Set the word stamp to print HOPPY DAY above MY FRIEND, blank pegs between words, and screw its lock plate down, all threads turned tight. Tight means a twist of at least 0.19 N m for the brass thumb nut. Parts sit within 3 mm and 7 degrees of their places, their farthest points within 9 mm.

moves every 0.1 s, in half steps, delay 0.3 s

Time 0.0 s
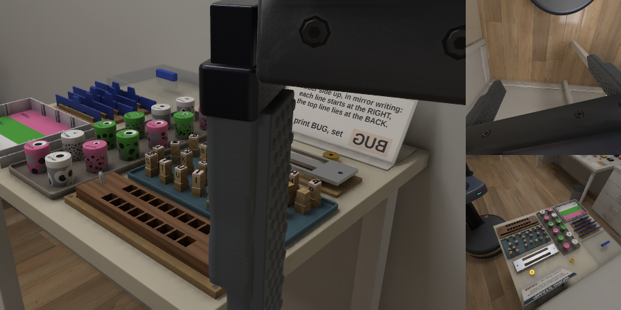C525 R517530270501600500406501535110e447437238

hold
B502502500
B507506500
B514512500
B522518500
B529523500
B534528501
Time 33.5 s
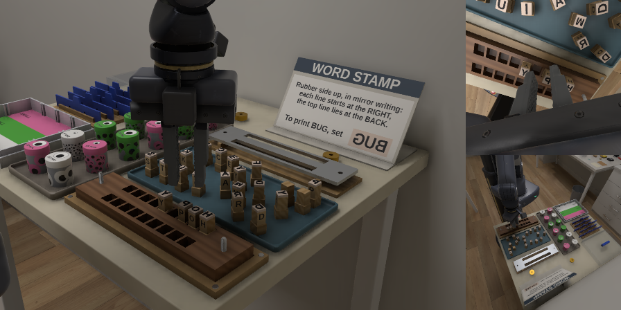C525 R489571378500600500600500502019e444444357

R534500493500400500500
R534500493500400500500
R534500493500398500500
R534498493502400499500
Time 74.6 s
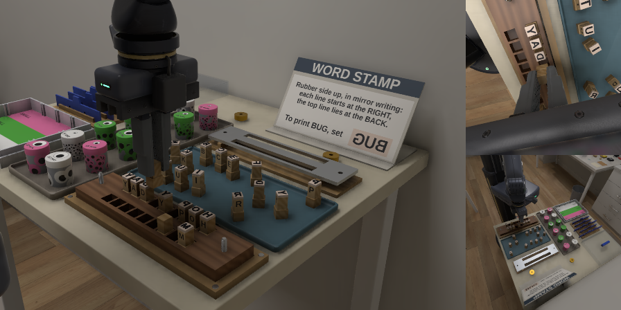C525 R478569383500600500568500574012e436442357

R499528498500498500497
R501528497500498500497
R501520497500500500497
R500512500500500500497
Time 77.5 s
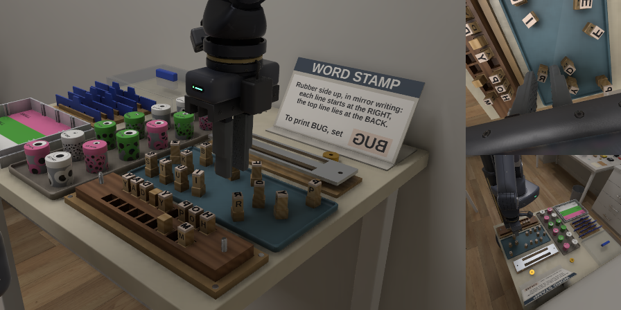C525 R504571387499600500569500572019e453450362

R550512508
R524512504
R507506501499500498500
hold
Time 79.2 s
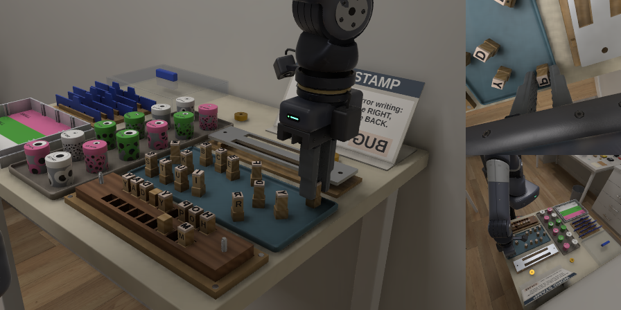C525 R528581391500600500571500571019e471464367

R500498500
hold
R500482500
R499454498
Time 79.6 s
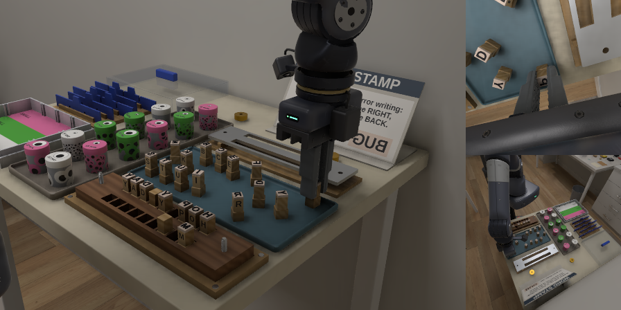C525 R528581390500600500571500571013e471464367

R494440496
R484448494
R465464490500498500500
R439482482
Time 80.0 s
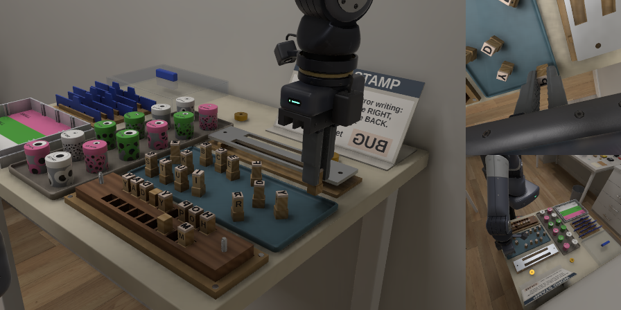C525 R528574390500600500571500571012e469462366

R419494473500498500500
R409498469
R407498470501498502500
R407498470
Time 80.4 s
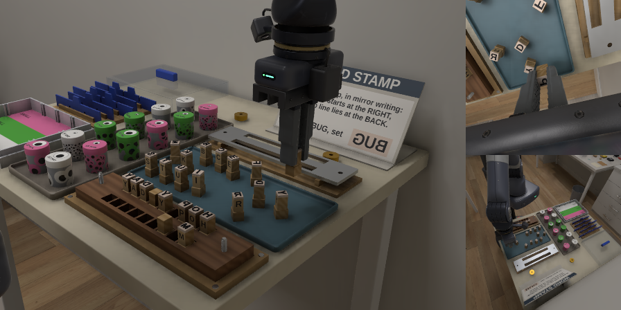C525 R518568388500600500570500572012e461454363

R411500470498498501500
R414500471
R430504477500498500500
R458508486
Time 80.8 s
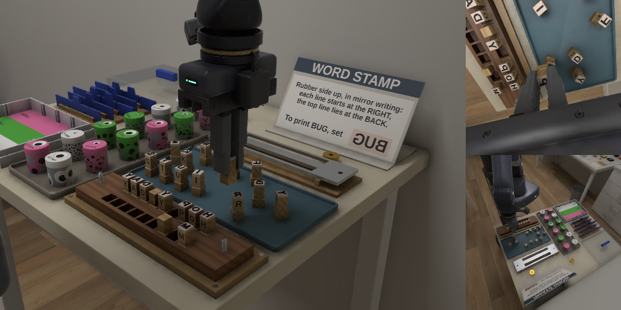C525 R498568381500600500569500572012e448446358

R479508492
hold
hold
hold
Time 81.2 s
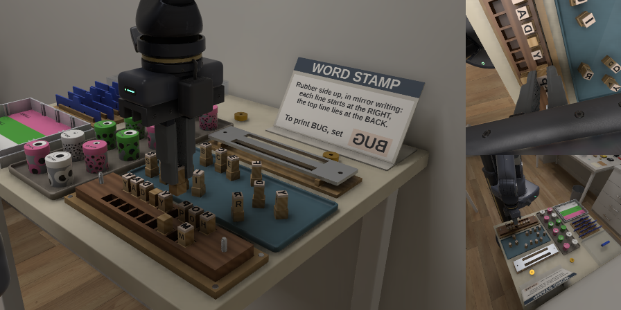C525 R485569377500600500568500573012e440442355

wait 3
R503500501
hold
R500500500
hold
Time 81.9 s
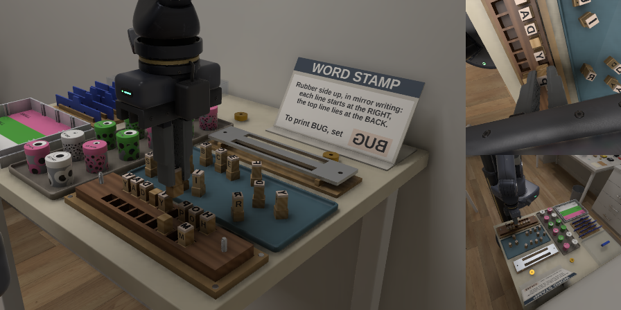C525 R485569377500600500568500573012e440442355

R499502498
R499514498
R497528499
R498528501
R500520500
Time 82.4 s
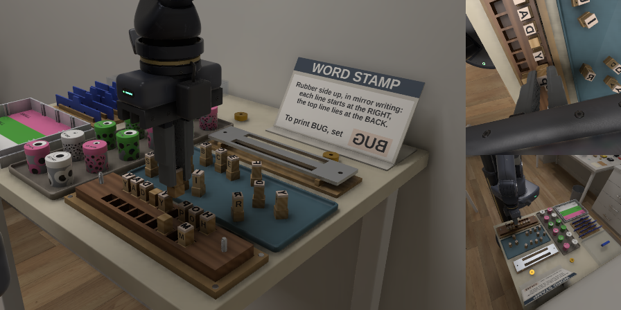C525 R485569377500600500568500573012e440442355

R499514498
R500510500
R500510500
R500512500
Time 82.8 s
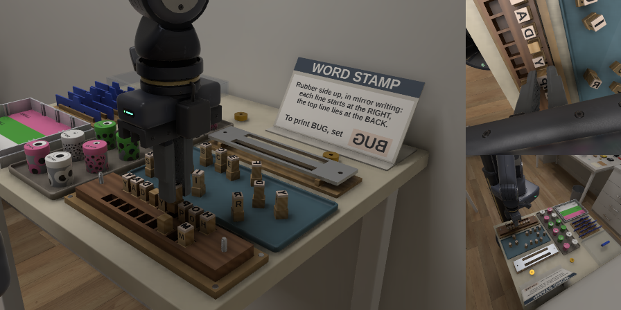C525 R485575377500600500568500573012e444444357

R499514498
R500512500
R500506500
hold
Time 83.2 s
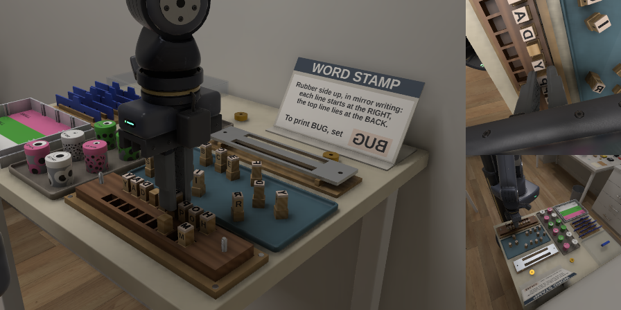C525 R485578377500600500568500573012e447446359

hold
R500500500500500500510
R500500500500500500507
hold
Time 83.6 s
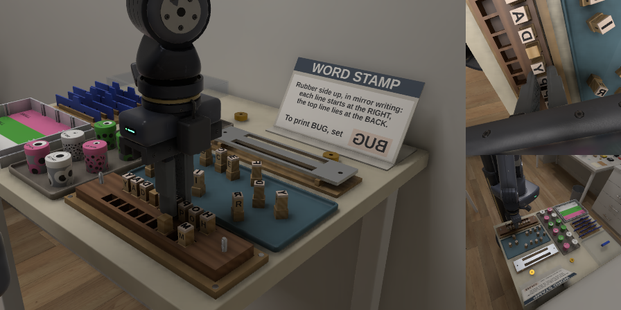C525 R485579377500600500568500573012e448446359

hold
R499488498
R499466498
R503458501500502500500
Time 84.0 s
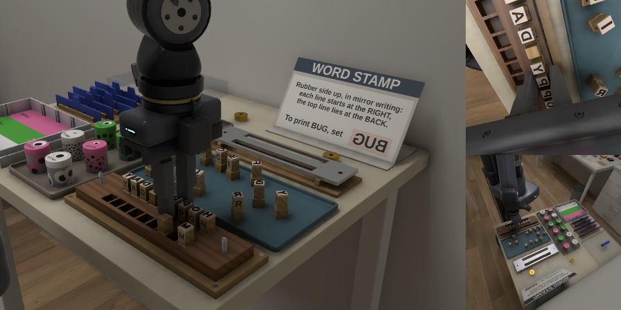C525 R485579377500600500568500573019e448446359

R512466503500506500500
R532482507500518500500
R558492511500536500500
R577500515500548500500
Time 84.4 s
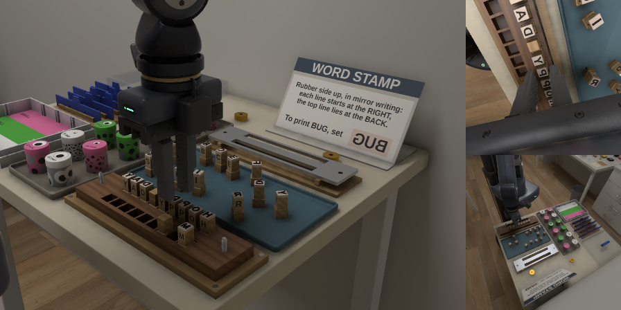C525 R485573377500600500569500573019e443444357

R588500519500554500500
R588502519500554500500
R583506517500550500500
R565508512500540500500
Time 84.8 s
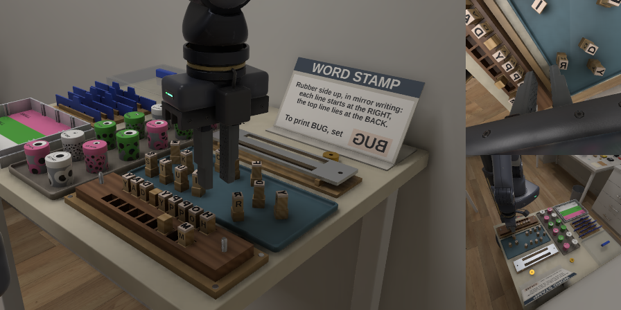C525 R499571380500600500587500550019e449446358

R541512508499526498500
R520510504499514498500
hold
hold
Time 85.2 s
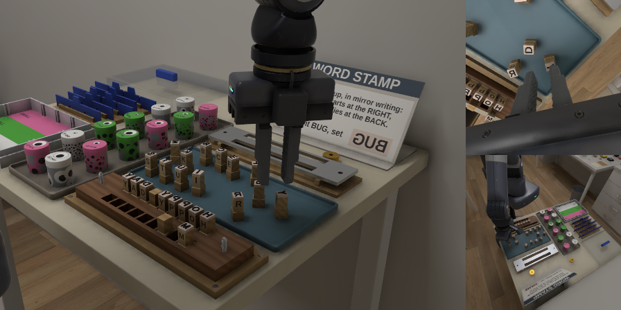C525 R515573383499600500598501517019e460453361

hold
hold
hold
R497498499
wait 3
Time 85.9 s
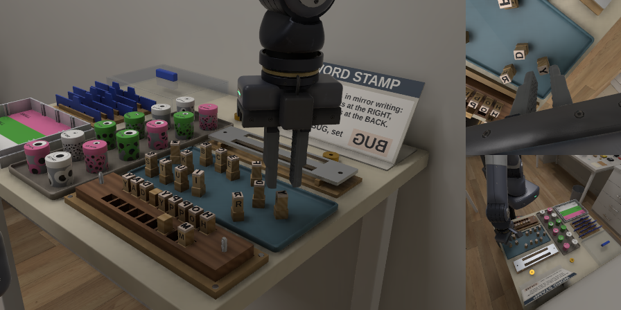C525 R517574383500600500599500514019e462455362

R500514500
R500528500
R497532499
R497526499
R499514498
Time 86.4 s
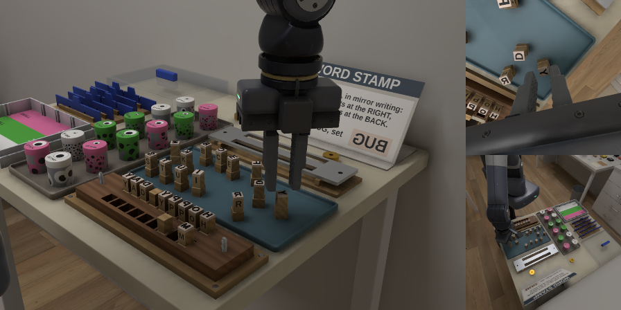C525 R517576383500600500599500514019e462455362

hold
hold
hold
R498500501500500500490
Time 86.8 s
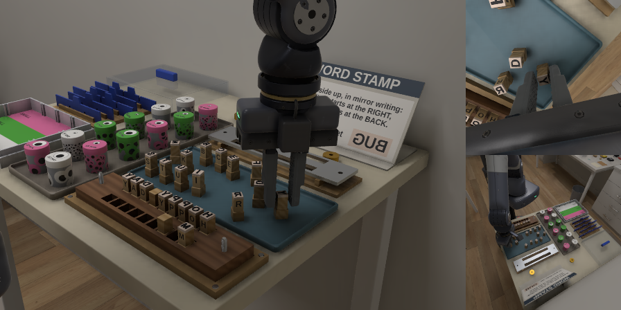C525 R517580383500600500599500514019e465458363

hold
hold
hold
R500482500
R500452500
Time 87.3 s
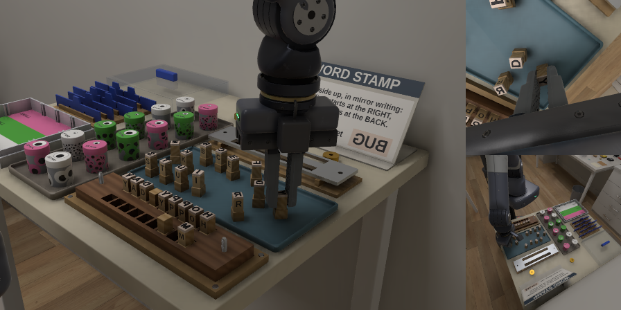C525 R516581383500600500599500514013e465458363

R494440496500496500500
R487448491500492500500
R468464479500480500500
R442482465500464500500
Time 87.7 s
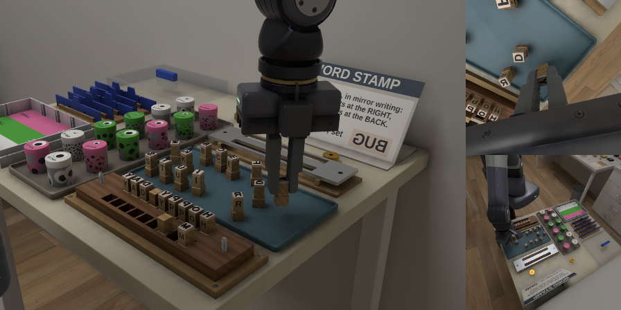C525 R517574383500600500599500514012e463455362

R424492456500452500500
R417496450501448502500
R415500449501446502500
R418502452500448500500
